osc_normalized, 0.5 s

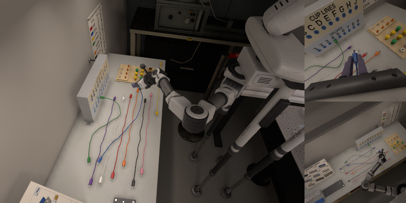R 763 -114 986, 63 -31 -71, -44 -90 0, 15. Base. Camera 646 717 1760, 0 -67 -74, -99 -9 9

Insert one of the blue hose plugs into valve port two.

[0.483, 0.367, -0.238, -0.002, -0.005, 0.560, 1.00, 0.000, 0.000, 0.000]
